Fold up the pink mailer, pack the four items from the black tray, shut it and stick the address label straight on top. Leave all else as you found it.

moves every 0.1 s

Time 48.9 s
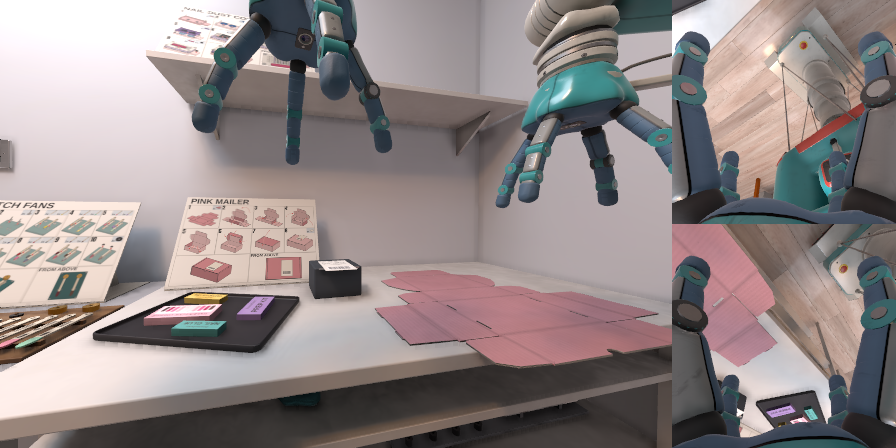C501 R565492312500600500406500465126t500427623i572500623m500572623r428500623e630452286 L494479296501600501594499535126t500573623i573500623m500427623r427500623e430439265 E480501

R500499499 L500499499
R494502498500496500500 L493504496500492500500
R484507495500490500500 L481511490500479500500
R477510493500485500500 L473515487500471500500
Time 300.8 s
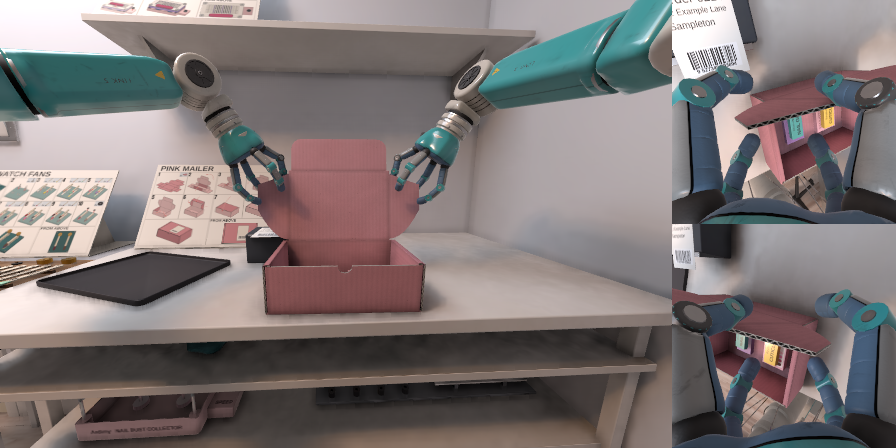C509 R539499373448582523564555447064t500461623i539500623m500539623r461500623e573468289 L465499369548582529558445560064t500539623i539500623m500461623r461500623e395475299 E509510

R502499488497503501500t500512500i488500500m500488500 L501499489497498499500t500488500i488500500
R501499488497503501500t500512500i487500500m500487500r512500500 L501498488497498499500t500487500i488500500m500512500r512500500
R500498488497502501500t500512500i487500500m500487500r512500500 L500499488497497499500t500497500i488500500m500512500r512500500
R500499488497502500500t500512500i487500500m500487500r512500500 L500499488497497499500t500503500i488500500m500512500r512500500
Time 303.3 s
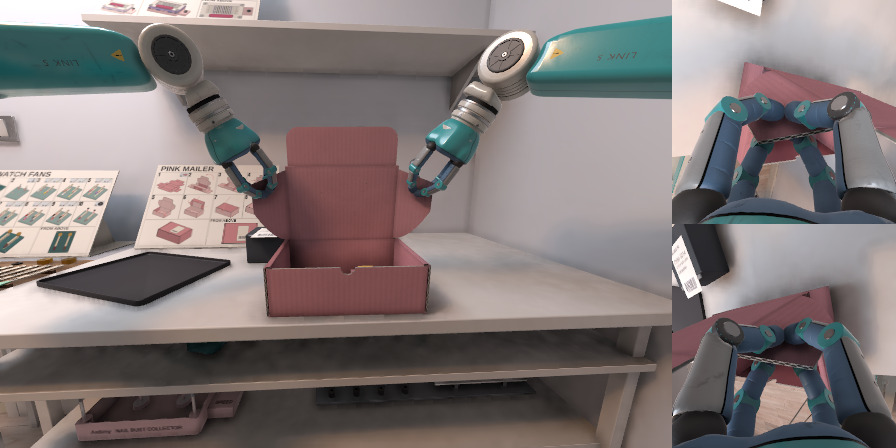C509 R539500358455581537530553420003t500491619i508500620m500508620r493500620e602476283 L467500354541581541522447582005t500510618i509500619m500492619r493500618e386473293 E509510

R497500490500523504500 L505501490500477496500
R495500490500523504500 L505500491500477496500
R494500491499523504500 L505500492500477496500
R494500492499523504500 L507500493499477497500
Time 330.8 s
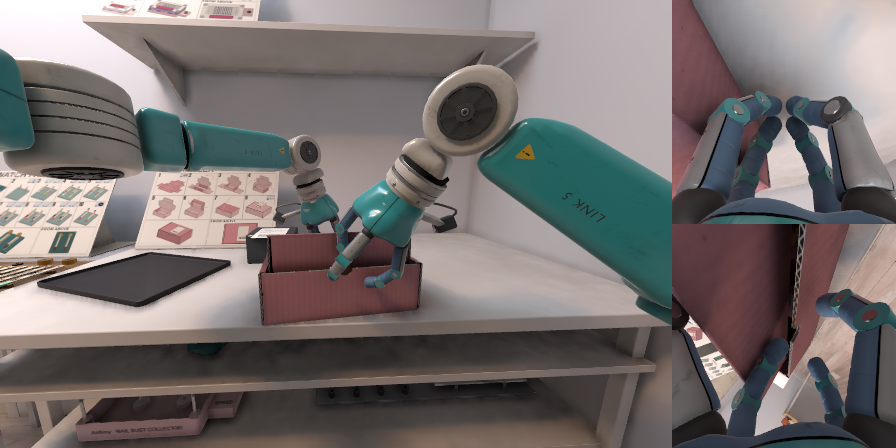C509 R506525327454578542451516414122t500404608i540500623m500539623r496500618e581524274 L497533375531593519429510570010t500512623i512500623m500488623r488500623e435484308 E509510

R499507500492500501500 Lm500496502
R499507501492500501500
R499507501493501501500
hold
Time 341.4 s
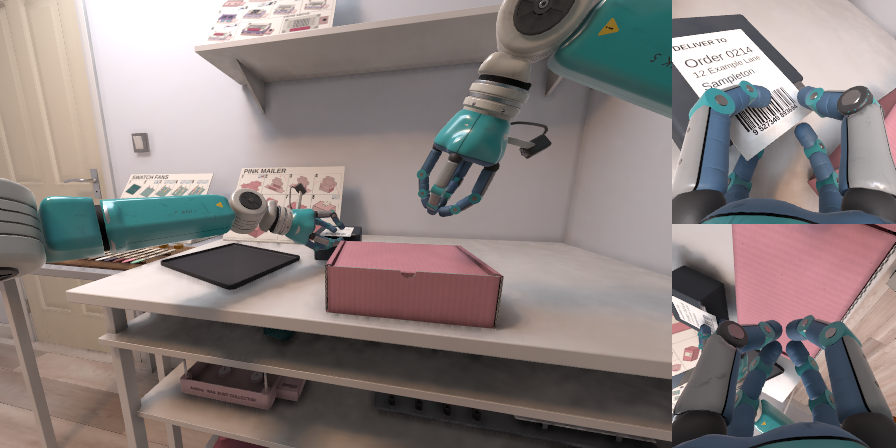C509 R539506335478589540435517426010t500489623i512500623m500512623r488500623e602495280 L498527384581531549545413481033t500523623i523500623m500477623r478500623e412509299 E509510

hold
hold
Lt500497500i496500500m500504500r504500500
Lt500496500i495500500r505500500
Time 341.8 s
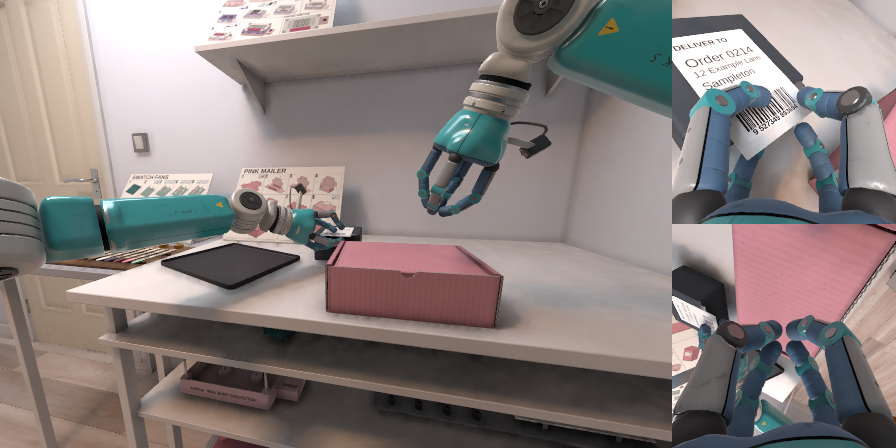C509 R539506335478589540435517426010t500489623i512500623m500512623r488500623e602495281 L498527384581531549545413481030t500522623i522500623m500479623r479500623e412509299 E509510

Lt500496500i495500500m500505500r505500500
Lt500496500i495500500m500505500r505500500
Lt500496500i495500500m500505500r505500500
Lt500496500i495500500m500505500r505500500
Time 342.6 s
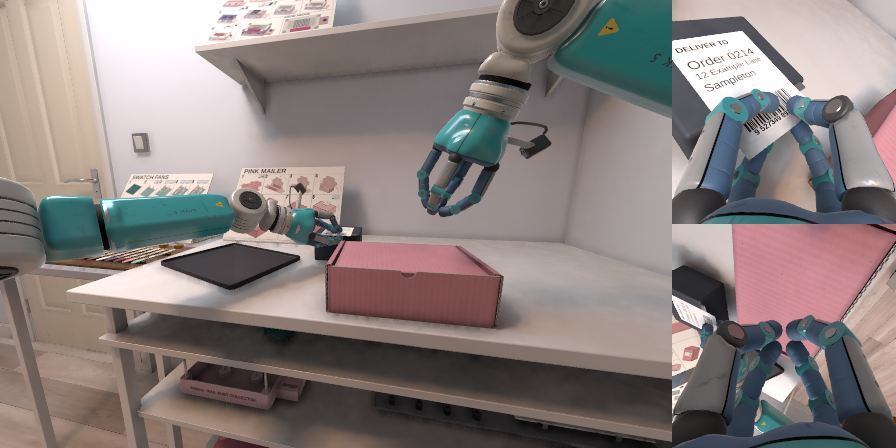C509 R539506335478589540435517426010t500489623i512500623m500512623r488500623e602495281 L498526385581531550545413481009t500512623i514500625m500490623r483500624e412509299 E509510

Lt500496501i492500499m500506500
Lt500496500i491500498m500506499
Lt500495500i490500498m500506500
Lt500495500i490500498m500501499
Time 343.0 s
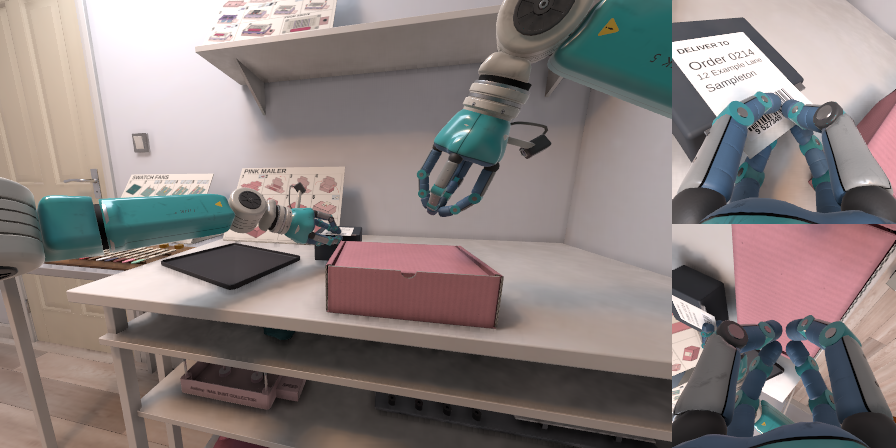C509 R539506335478589540435517426010t500489623i512500623m500512623r488500623e602495281 L498526385581531550545413481001t500506623i513500626m500492625r483500623e412509299 E509510

Lt500498498i490500495m500507496r505500498
Lt500490492i476500484m500521486r518500490
Lt500481484i463500469m500533472r531500478
L501502498499500501500t500476479i457500458m500538462r533500472
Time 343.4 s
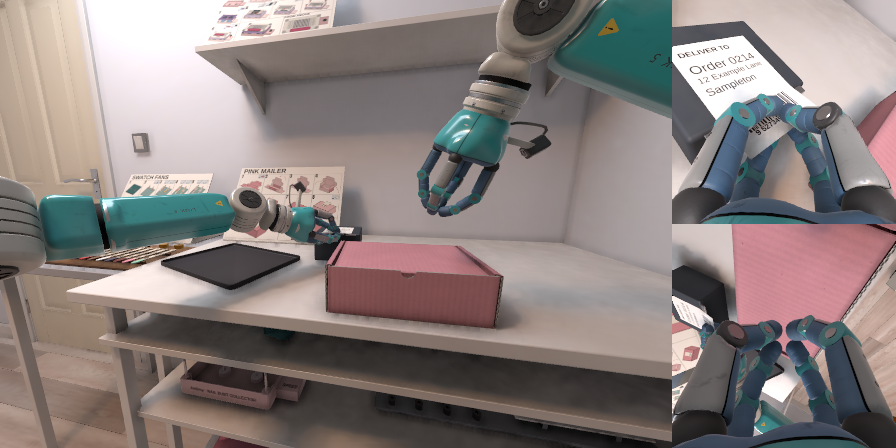C509 R539506335478589540435517426010t500489623i512500623m500512623r488500623e602495281 L498525385581530550545413480000t500504621i509500625m500495623r491500620e412509299 E509510

Li459500460m500536464r528500477
Lt500477481i461500461r527500478
L500503497t500478482r526500479
L500494498
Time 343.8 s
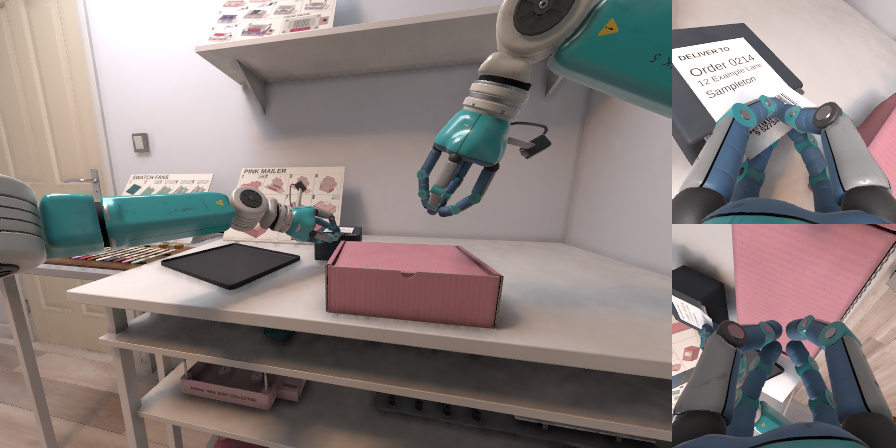C509 R539506335478589540435517426010t500489623i512500623m500512623r488500623e602495281 L498525385581530550545413481000t500503621i508500624m500495623r492500619e412508299 E509510

L500484500
L500475501
L500470502t501480484i465500467m501534468r523500483
L500471502t501482486i468500471m501532472r520500486
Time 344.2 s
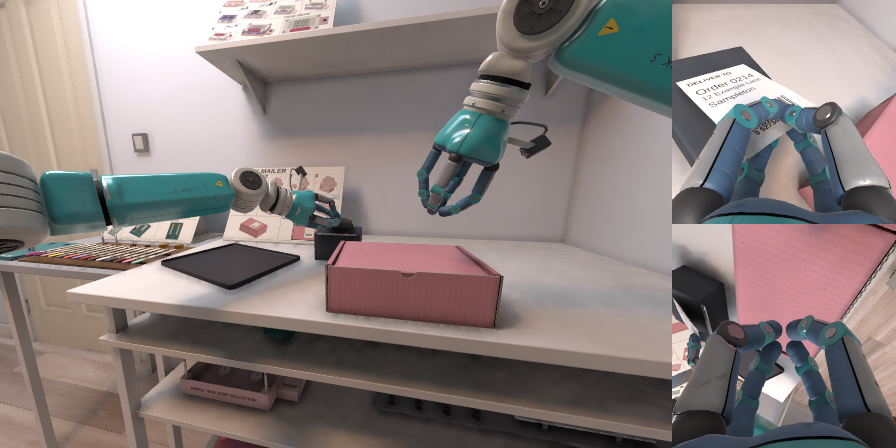C509 R539506335478589540435517426010t500489623i512500623m500512623r488500623e602495281 L498515386581532550545413481000t500504621i507500623m500495623r492500619e411503301 E509510

L501472502t501485489i471500476m502528477r516500490
L500473502t501484489m502528477
L500474502t501484489m502529476
L500483501t501484489m503529476
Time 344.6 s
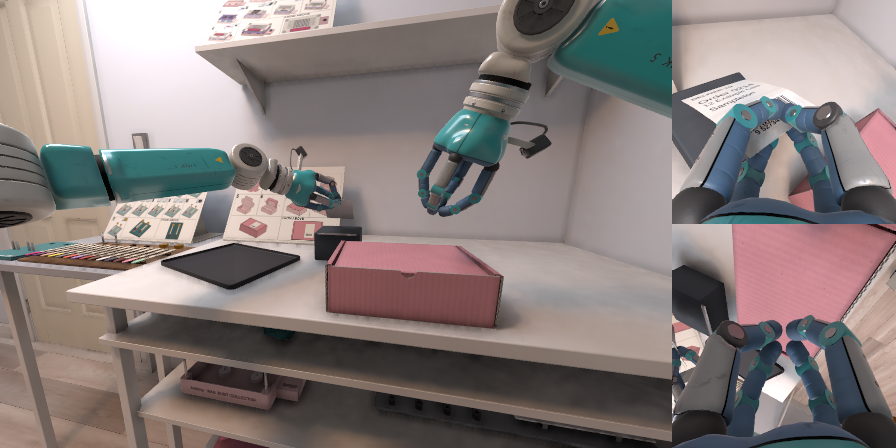C509 R539506335478589540435517426010t500489623i512500623m500512623r488500623e602495281 L498505387581531549545413481000t500504621i507500623m500495623r492500620e411496303 E509510

L500493500t501484489m503529476r516501490
Lt501484489m503529476r516501490
Lt501484488m503529475r516501490
R501499500 L502498496t501484488m503529475r515501490
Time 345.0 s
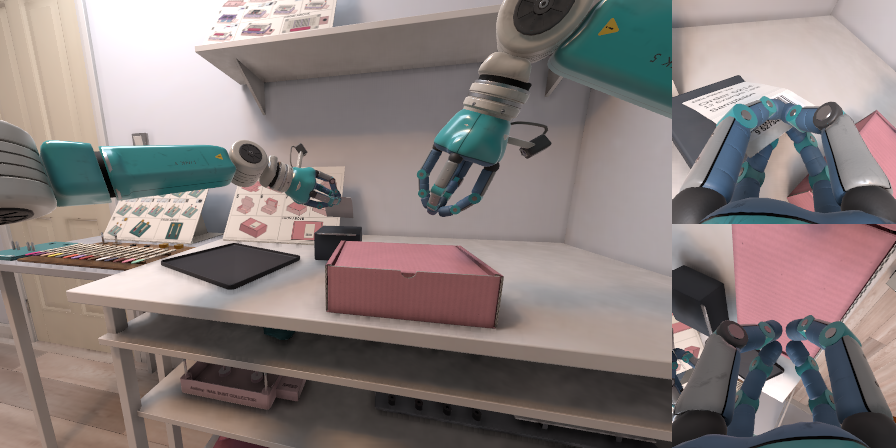C509 R539506335478589540435517426010t500489623i512500623m500512623r488500623e602495281 L498504387581532549545413481000t500504621i507500623m500495623r492500620e411496303 E509510

R504501505496502503500 L509499483t502484488m504529475r515501490
R509504511492504505500 L516499469501501500500t502484488m504529475r515501491
R511505513491504506500 L520499462500502500500t502484488m504530475r515501491
R511505514491504506500 L521499460t502484488m504530475r514501491
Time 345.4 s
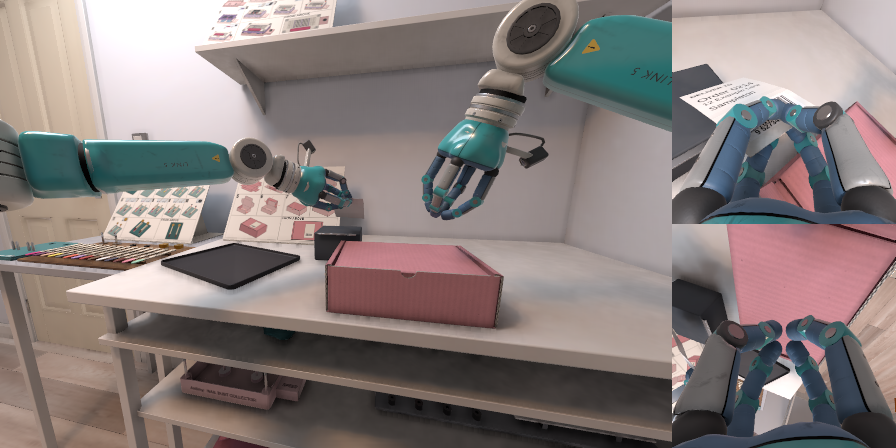C509 R542508339474591531431504428010t500489623i512500623m500512623r488500623e602495281 L506505375582532548545413480000t500504621i507500623m500495623r492500620e407493303 E509510

R511505514491504506500 L522499460500502500500t502484488m504530475r514501491
R511505514492504506500 L522499460t502484489m504530475r514501492
R511505514492504506500 L521499461500502500500t502484489m504530475r514501492
R510506514491504506500 L521499461t502484488m504530474r513501492
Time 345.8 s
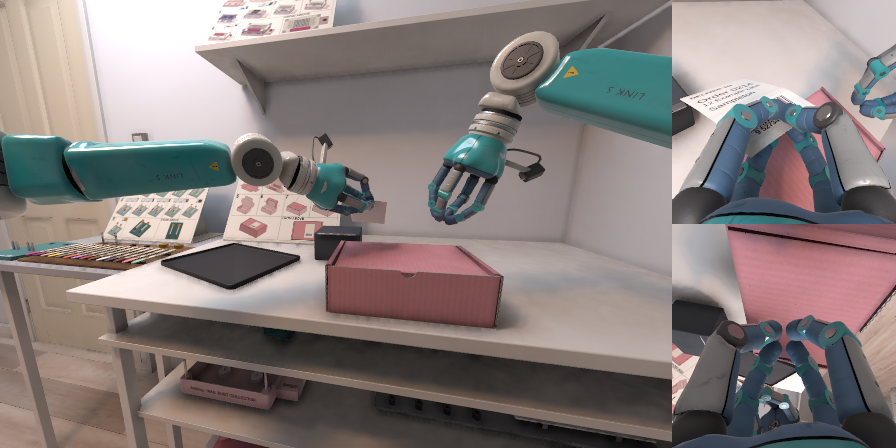C509 R546510345468592522427491432010t500489623i512500623m500512623r488500623e600495281 L514505360583531547545413479000t500504621i507500623m500495623r492500620e406495302 E509510

R510505514491504506500 L521499461500501500500t502483488m504530474r513501492
R511505514491504506500 L522499460500502500500t502483488m504530474r513501492
R511505514491505506500 L522498461t502483488m504530474r513502492
R510505513492504505500 L519498464t502483488m505530474r512502493
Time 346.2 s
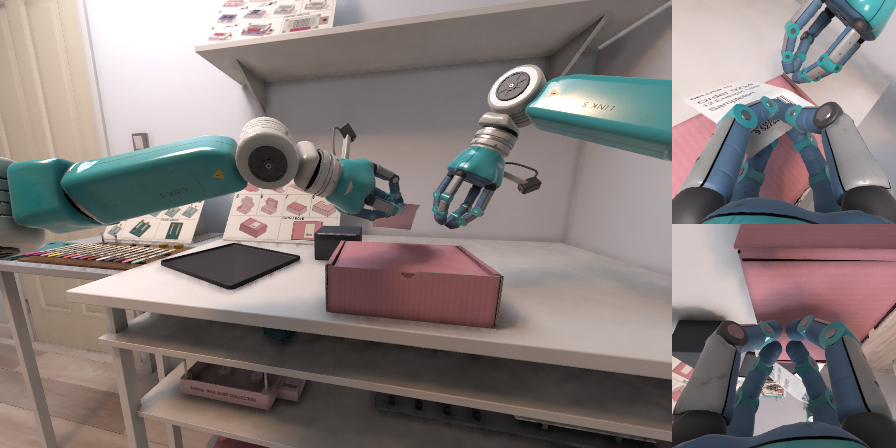C509 R551514352460591510424473441010t500489623i512500623m500512623r488500623e597492284 L525505342584532545545413478000t500504621i507500623m500495623r492500620e411504301 E509510

R506502508495502503500 L512499477500501499500t502483488m505530474r512502493
Lt502483488m505530474r512502493
R500499499 Lt502483488m505530474r511502493
Lt502483488m505530474r511502494
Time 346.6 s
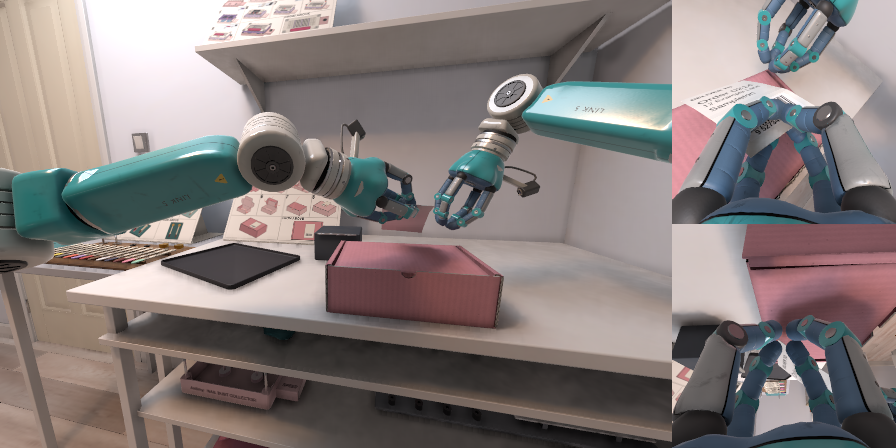C509 R552514353458591507424470442010t500489623i512500623m500512623r488500623e595491285 L527505338584531544544413478000t500504621i507500623m500495623r491500620e414507300 E509510

Lt502483488m505530474r511502494
Lt502483488m505530474r511502494
L500503499500498500500t502483488m505530474r510502494
L500512498500496500500t502483488m505530474r510502494
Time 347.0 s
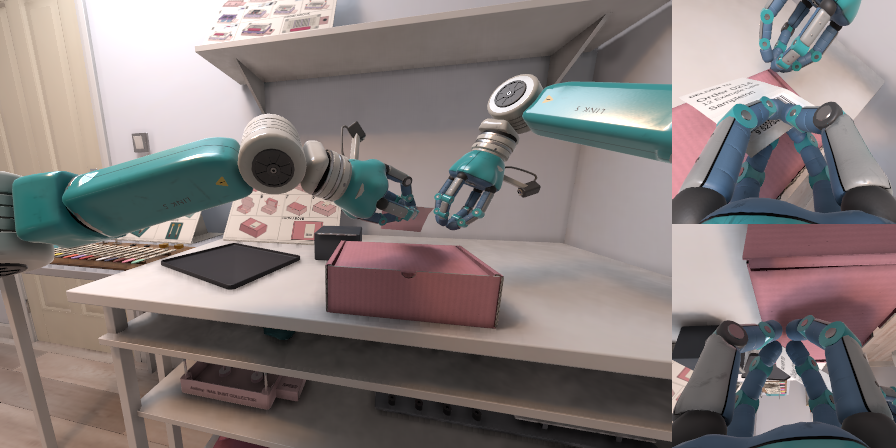C509 R552514353458591508424470442010t500489623i512500623m500512623r488500623e595491285 L527507338583531546544413479000t500504621i507500623m500495623r491500620e414508300 E509510

L500517497500496500500t502483488m505530474r510502495
L499516496500497500500t502483488m505530474r510502495
L499513495t502483488m505530474r509502495
L499511494t502483488m506530474r509502495
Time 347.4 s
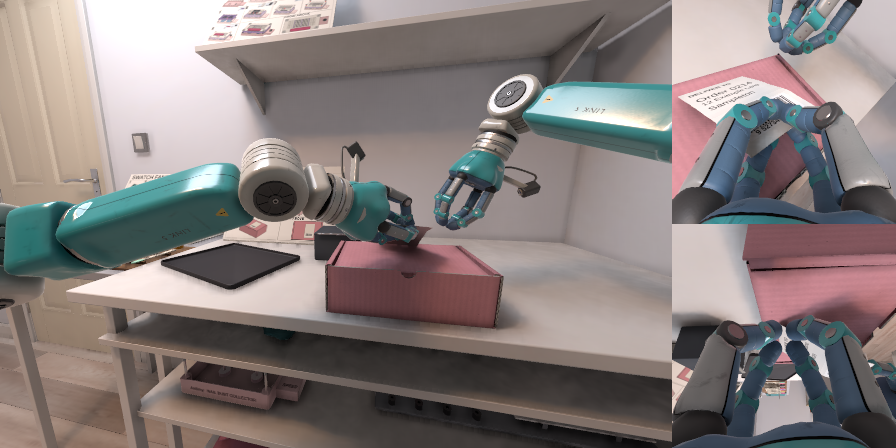C509 R552514353458591508424470442010t500489623i512500623m500512623r488500623e595491285 L527514337582531549545413481000t500504621i507500623m500495623r491500620e415515297 E509510

L499510493t502483488m506530474r509502495
L499510492t502483488m506530474r509503496
L499507493t503483488m506530474r508503496
Lt503483488m506530474r508503496
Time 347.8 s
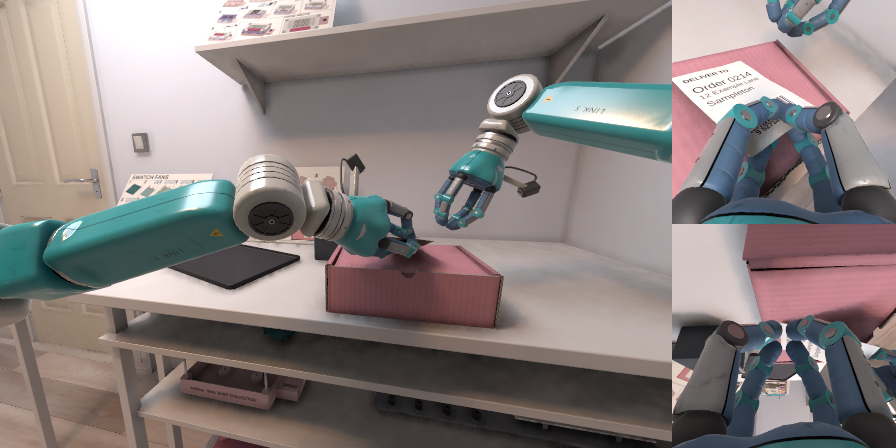C509 R552514353458591508424470442010t500489623i512500623m500512623r488500623e595491285 L527518335582531549545413481000t500504621i507500623m500495623r491500620e414519295 E509510

Lt503483488m506530474r508503496
L500499499t503483488m506530474r508503496
Lt503483487m506530473r508503496
R492499499500500499500 Lt503483487m506530473r507503496
R479501498500500498500 Lt503483487m506530473r507503496
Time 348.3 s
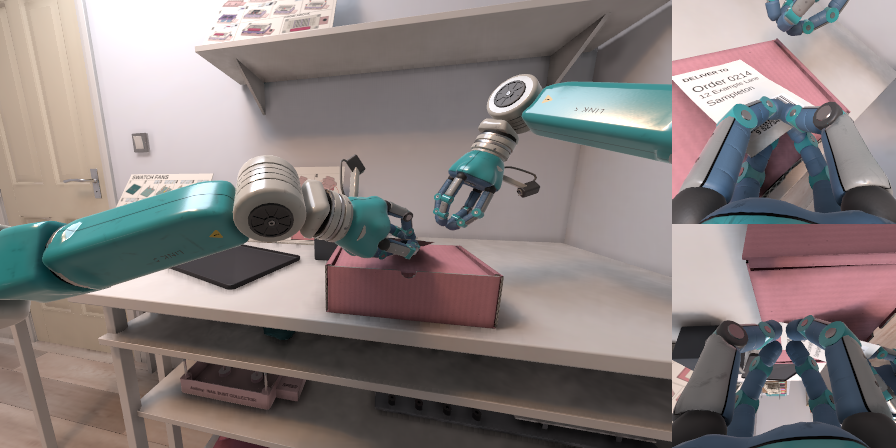C509 R551514353459591508424470442010t500489623i512500623m500512623r488500623e594491285 L527518334582531549545413481000t500504621i507500623m500495623r491500620e414519294 E509510

R468503498500500497500 Lt503483488m506530474r507503497
R466503498499499496500 Lt503483488m506530474r507503497
R466504498499499496500 Lt503483488m506530474r507503497
R466503498499499496500 Lt503483488m506530474r507503497
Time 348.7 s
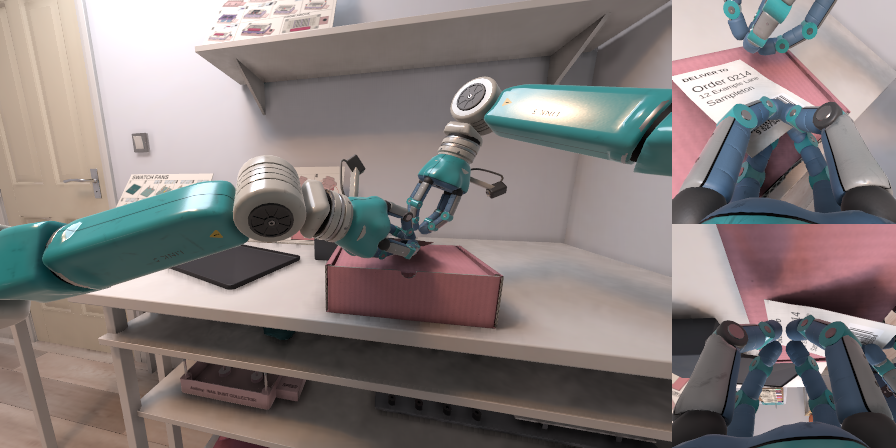C509 R539516353463593506423473442010t500489623i512500623m500512623r488500623e586490287 L527518334582531549545413481000t500504621i507500623m500495623r491500621e414519294 E509510

R473508498499500497500 Lt503483487m506530473r507503496
R486516499 Lt503483487m506530473r507503496
R496520500 Lt503483487m506530473r507503496
R499515500 Lt503483488m506530474r507503497
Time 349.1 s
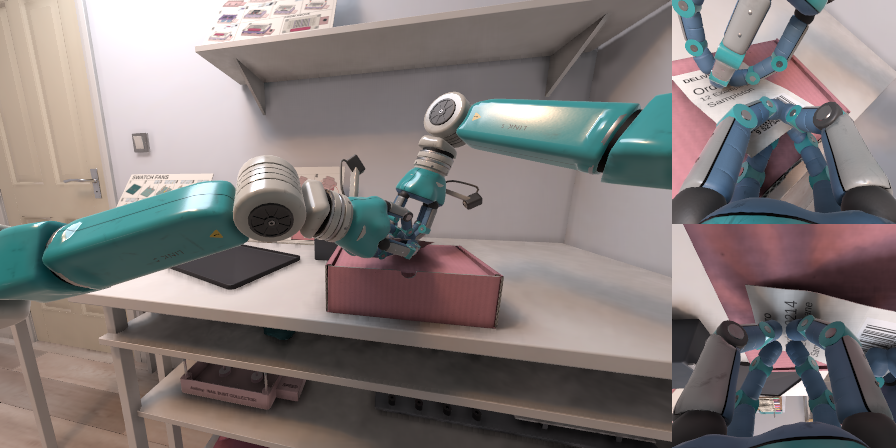C509 R530523353466594505422475442010t500489623i512500623m500512623r488500623e580492288 L527518334582531549545413481000t500504621i507500623m500495623r491500620e414519294 E509510

R499508499 Lt503483488m506530474r507503497
Lt503482487i469500474m506532472r509503496
Rt500497502i501500501 L500498499t503480484i466500470m505534467r513503493
Rt500496502 Lt503478481i464500465m505536462r516503490
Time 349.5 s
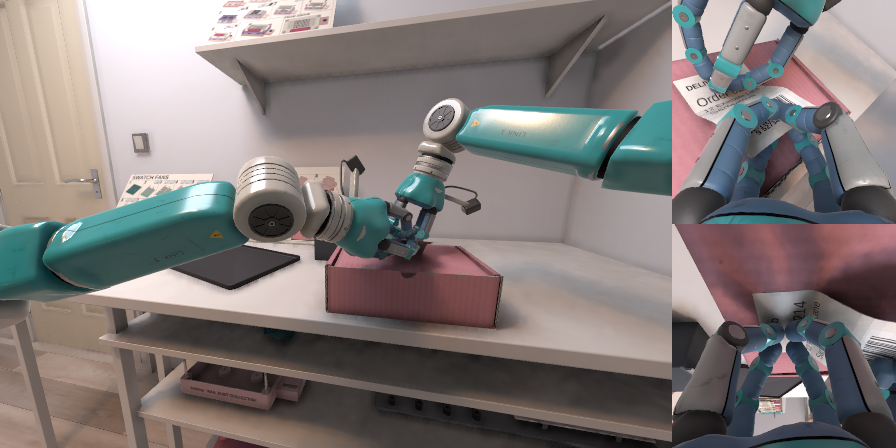C509 R530524353466594506423475442007t500491622i511500622m500512623r488500623e580492288 L526518335582531549545413481000t500504621i507500623m500495623r491500620e414519295 E509510

Lt503477480i463500463m505537460r517503489
Rt500495503i502500502 Lt501487491i478500484m502523483r509502495
Rt500494503 Lt500500501i500500501m500500501r500500501
Ri503500502 Lt500502500i502500500m500499500r498500500
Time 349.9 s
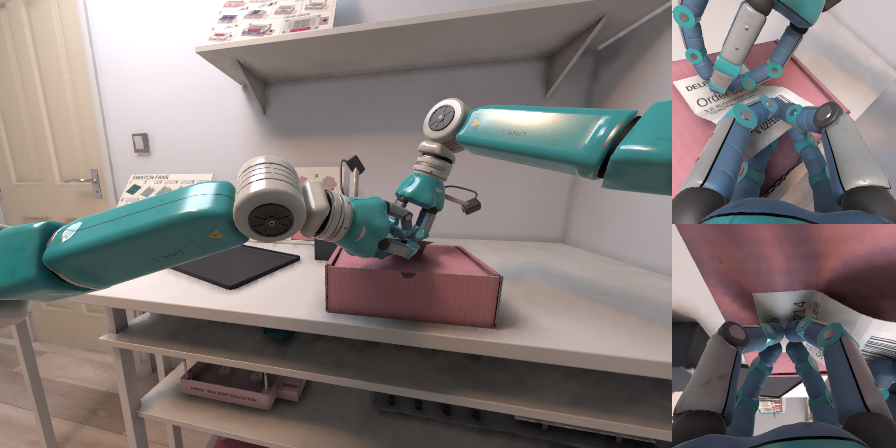C509 R530524353466594506423476442007t500491622i510500623m500512623r488500623e580492288 L526518335582531549545413481000t500505622i508500625m500494624r491500621e414519295 E509510

R500504499t500493503 Lt500503500i502500500m500497500r497500500
Ri504500502 Lt500503499i502500498m500497499r496500499
Lt500507501i507500499m500490500r492500501
Rt500492504i504500502 Lt500509501m500489499r491500502
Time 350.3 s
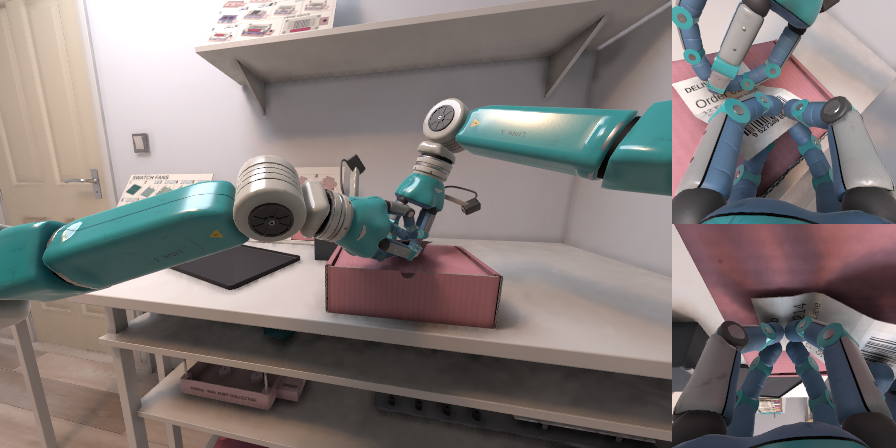C509 R530524353466594506423476442008t500490622i510500623m500512623r488500623e580492288 L527518334582531548545413480006t500509621i511500623m500491623r486500621e414519295 E509510

Ri505500502 Lt500507502m500489500
Rt500491504 Lm500490501r495500502
Ri505500502
Ri505500502
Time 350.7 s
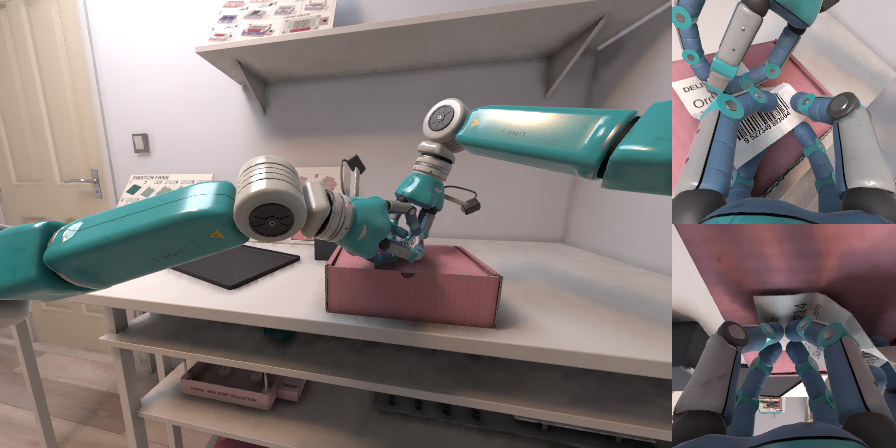C509 R530524353466594506423475442008t500490622i511500623m500512623r488500623e580492288 L527518334582531548545413480023t500516623i516500624m500480623r479500623e414519295 E509510

Rt500490504
Ri506500502
Lm500500501
R501504499500500499500t500489504 Lm500501501
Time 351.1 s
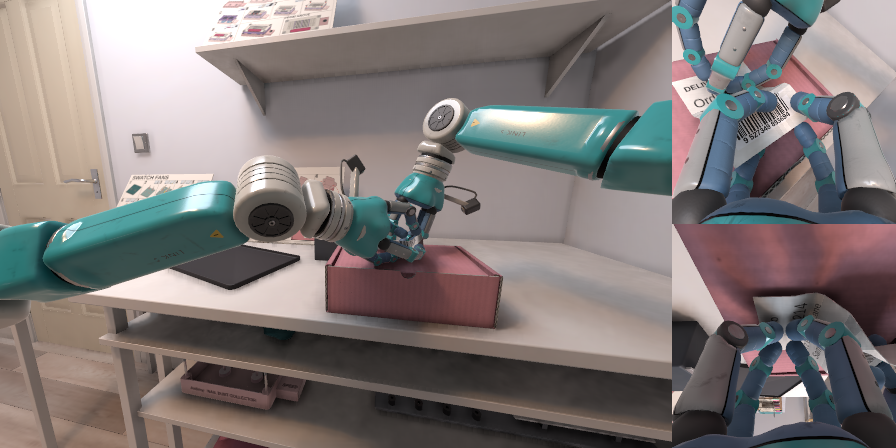C509 R530524353466594506423476442008t500490622i512500623m500512623r488500623e580492288 L527518335582531549545413481024t500516623i517500624m500479623r478500623e414519295 E509510

Lm500502501
Lm500503500
Rt500489505
Lm500503499
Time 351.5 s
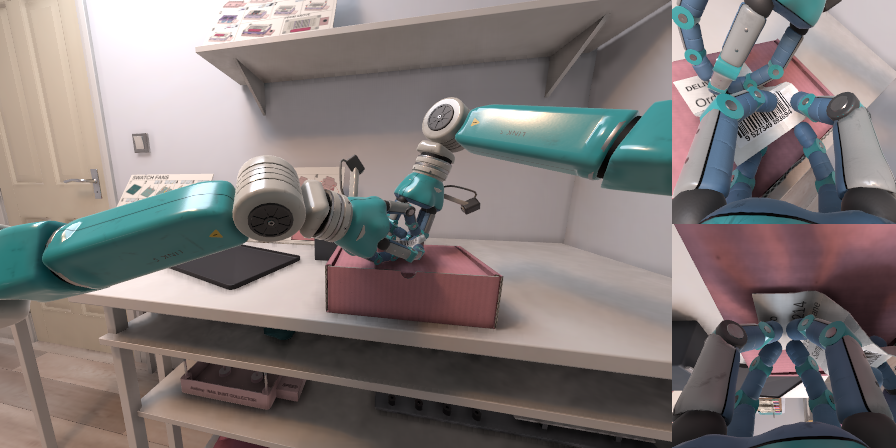C509 R530524353466594506423476441009t500489623i512500623m500512623r488500623e581493288 L526518335582531549545413481022t500516623i517500624m500482624r478500623e414519295 E509510

L501499500
R502505500i504500502 Lm500502499
Lm500502500
Ri503500502 Lm500502500
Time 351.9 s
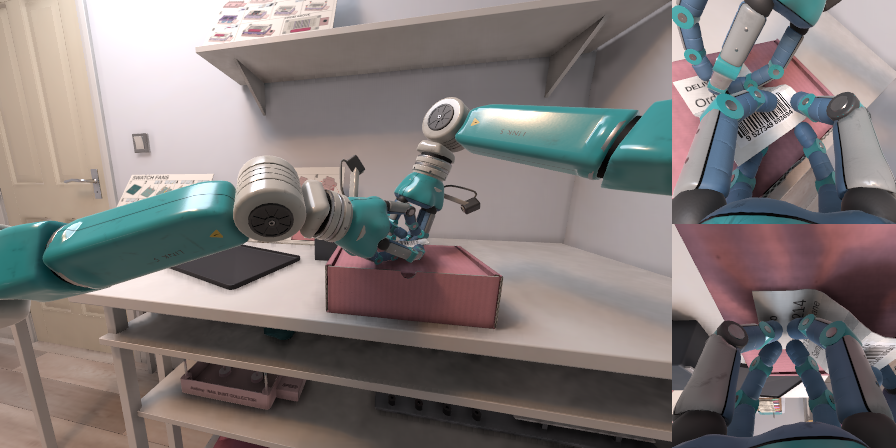C509 R530524353466594507423476441009t500489623i513500623m500512623r488500623e581493288 L526518335582531549545413481020t500516623i517500624m500483623r478500623e414519295 E509510

hold
Rt500488504 Lm500500499r502500500
Ri503500502 Lm500499500r504500500
L499500498r505500500e498499500
